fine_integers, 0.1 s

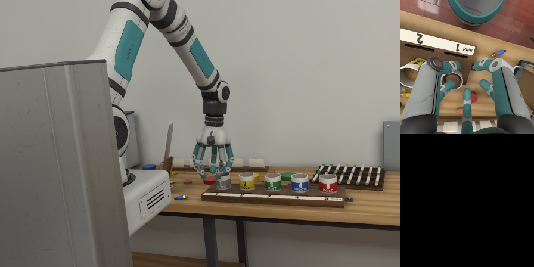R 537 -59 74, -7 11 -99, 63 78 4, 56, tips 0 -36 147, 34 -11 146, 21 29 146, -21 29 147, -33 -10 146. Base. Camera -591 -510 427, 91 38 -18, 37 -92 -9
53693,-5906,7429,-10111,-28595,-1283,5593,0,-3609,14658,3366,-1091,14644,2064,2881,14647,-2130,2946,14664,-3323,-975,14583,0,0,0

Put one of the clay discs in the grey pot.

53457,-5995,7346,-10113,-28534,-1305,5616,0,-3619,14656,3375,-1101,14639,2064,2955,14642,-2145,2950,14659,-3440,-1079,14668,-21,-12,1
